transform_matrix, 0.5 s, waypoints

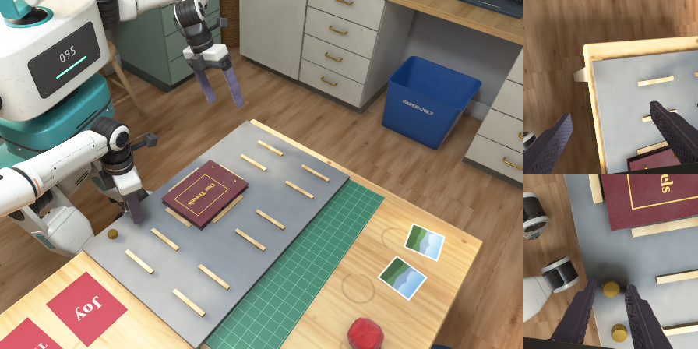R 346 -132 44, 0 0 -100, 83 -55 0, 40. L 406 260 142, 34 2 -94, 91 -24 33, 104. Base. Camera 869 -610 880, -25 64 -73, 92 39 3
right matrix: 0.552 0.834 -0.002 0.346 0.834 -0.552 0.001 -0.132 0.000 -0.003 -1.000 0.044; gripper: 0.040
left matrix: 0.216 0.915 0.342 0.406 0.972 -0.236 0.018 0.260 0.097 0.328 -0.940 0.142; gripper: 0.104
base: 0.000 0.000 0.000

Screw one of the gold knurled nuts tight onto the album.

right matrix: 0.552 0.834 0.000 0.346 0.834 -0.552 0.002 -0.131 0.001 -0.001 -1.000 0.035; gripper: 0.000
